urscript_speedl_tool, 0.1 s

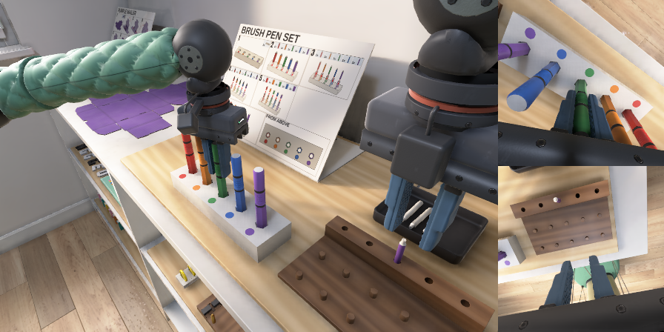R 144 224 211, 0 100 0, 65 0 -76, 24. L -75 320 467, 0 100 -1, -88 0 48, 17. Camera 435, -4 56 83, 100 6 0

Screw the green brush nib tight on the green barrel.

speedl(in_tool([0.000, 0.000, 0.000, 0.00, 0.00, 0.00]), a=5) # right
rq_move(198) # right
speedl(in_tool([0.000, 0.000, 0.000, -0.02, -0.01, 2.10]), a=5) # left
rq_move(228) # left
